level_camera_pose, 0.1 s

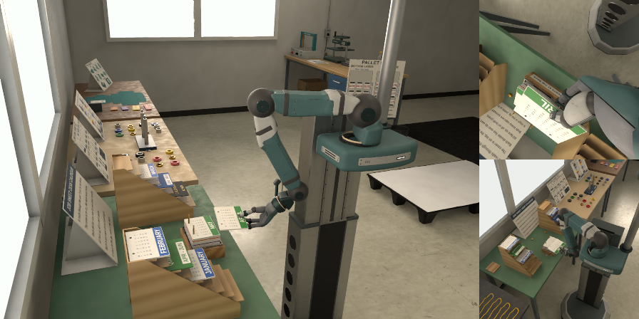R 26 780 1306, -100 5 -8, 4 99 11, 0, tips 15 38 123, 20 53 124, 5 53 124. Base. Camera 1750, 1 38 92, 100 -2 0
R507695577400505492504599511000t500500500i500500500m500500500 B500500500

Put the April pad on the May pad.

R507695576400505492504599511000t502517493i500490496m500495498 B455500500
